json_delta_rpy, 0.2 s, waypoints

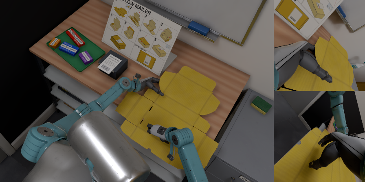R 482 -9 802, 26 1 -97, 1 100 1, 75, tips 15 1 124, 21 92 126, 4 92 125. L 725 113 806, 24 -95 -18, -86 -29 42, 96, tips 15 12 123, 21 -106 124, 4 -107 125. Base. Camera -50 -183 1991, 48 28 -83, 56 -83 4

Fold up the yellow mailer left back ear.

{"right": {"position": {"x": 49.5, "y": -15.9, "z": 10.1}, "rotation": {"roll": 0.7, "pitch": -4.2, "yaw": -0.1}, "thumb": {"thumb_x": 0.1, "thumb_y": 0.0, "thumb_z": 0.0}, "index": {"index_x": -0.1, "index_y": 0.0, "index_z": -0.1}, "middle": {"middle_x": 0.0, "middle_y": -0.2, "middle_z": 0.0}}, "left": {"position": {"x": 0.9, "y": -0.4, "z": -0.7}, "thumb": {"thumb_x": 0.0, "thumb_y": -0.1, "thumb_z": 0.0}, "index": {"index_x": 0.0, "index_y": 0.1, "index_z": 0.0}, "middle": {"middle_x": 0.3, "middle_y": -0.3, "middle_z": 0.2}}}
